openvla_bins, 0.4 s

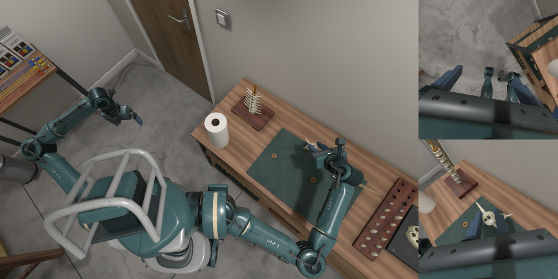R 440 26 841, -6 -43 90, 97 -24 -5, 28. L -374 -76 934, 14 36 92, 99 -2 -15, 110. Base. Camera 1032, -14 -36 -92

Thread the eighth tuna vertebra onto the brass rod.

83 68 123 128 126 125 52 128 128 128 128 128 128 255 128 128 128
